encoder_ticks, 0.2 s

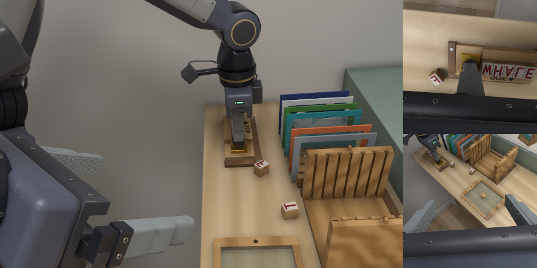R joints -25 -18 -16 125 17 38 125, 377 -139 269, 53 58 -62, 72 -69 -4, 110. L joints -28 43 -46 91 12 53 163, 505 244 52, 0 0 -100, 4 100 0, 0. Torso joints 459. Camera 451 -374 488, -3 82 -57, 100 -2 -8
1769,1845,1863,3470,2245,2477,3475,110,1724,2534,1528,3087,2182,2656,3903,0,459

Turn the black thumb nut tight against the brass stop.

1769,1846,1863,3468,2244,2478,3476,110,1728,2538,1531,3088,2183,2652,3897,0,459
